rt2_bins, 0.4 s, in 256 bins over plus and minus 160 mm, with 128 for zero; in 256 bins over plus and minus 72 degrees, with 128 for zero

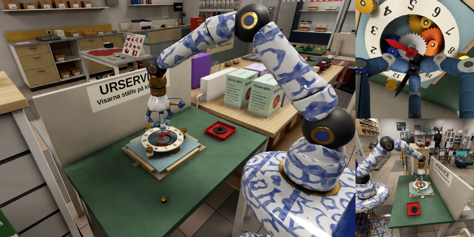R 567 153 113, 0 1 -100, -1 100 1, 17, tips 0 -18 132, 15 9 132, -12 7 132. Base. Camera 11 580 549, 63 -60 -49, -70 -72 -2

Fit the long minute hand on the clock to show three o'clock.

0 128 126 127 128 128 128 251 128 128 128 128 128 128 128 128 128 128 128 128
